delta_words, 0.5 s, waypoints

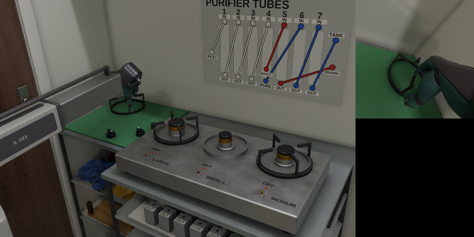R -269 639 1524, -5 98 17, -25 -18 95, 35, tips 15 9 122, 15 83 123, 7 37 86, -9 32 78, -19 32 70. Base. Camera 706, -3 44 90, 100 7 0

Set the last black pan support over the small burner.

R down 3 near 1 close 14t500510500i500488500m500500500r500500499l500500501 B500500500
